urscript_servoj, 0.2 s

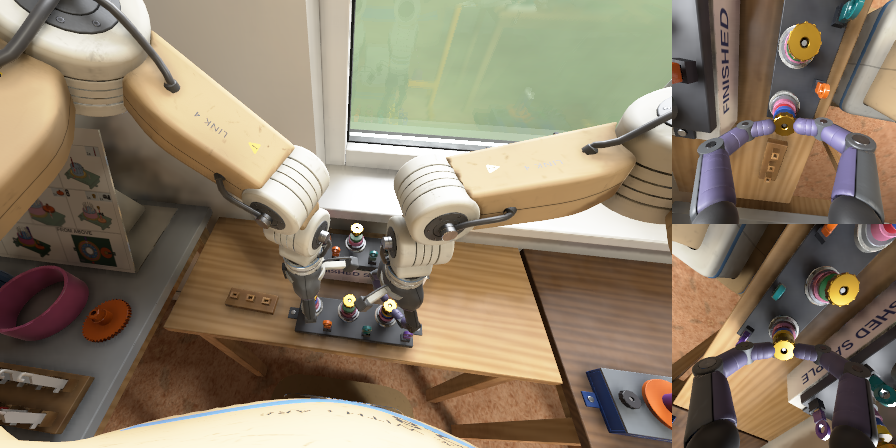R joints 94 1 -108 104 -73 -3 155, 303 -69 67, 1 0 -100, 79 61 0, 18, tips 0 -18 130, 0 17 131. L joints 110 -5 -130 110 -46 5 -147, 305 86 67, 0 0 -100, -97 -23 0, 18, tips 0 18 130, 0 -17 130. Torso joints 461. Base. Camera 99 9 583, 61 8 -79, 12 -99 0
servoj([1.6356, 0.0146, -1.8811, 1.8236, -1.2662, -0.0529, 2.7132]) # right
rq_move(218) # right
set_thumb([0.000, -0.018, 0.130]) # right
set_index([0.000, 0.017, 0.131]) # right
servoj([1.9279, -0.0825, -2.2623, 1.9183, -0.8011, 0.0861, -2.5587]) # left
rq_move(218) # left
set_thumb([0.000, 0.018, 0.130]) # left
set_index([0.000, -0.017, 0.130]) # left
set_torso([0.461])
set_base([0.000, 0.000, 0.0000])

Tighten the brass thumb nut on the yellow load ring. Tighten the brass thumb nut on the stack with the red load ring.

servoj([1.6357, 0.0141, -1.8824, 1.8214, -1.2648, -0.0512, 2.6995]) # right
rq_move(247) # right
set_thumb([0.000, -0.008, 0.125]) # right
set_index([0.000, 0.001, 0.121]) # right
servoj([1.9244, -0.0824, -2.2620, 1.9157, -0.8027, 0.0852, -2.5457]) # left
rq_move(247) # left
set_thumb([0.000, 0.009, 0.125]) # left
set_index([0.000, -0.001, 0.121]) # left
set_base([0.000, 0.000, 0.0001])
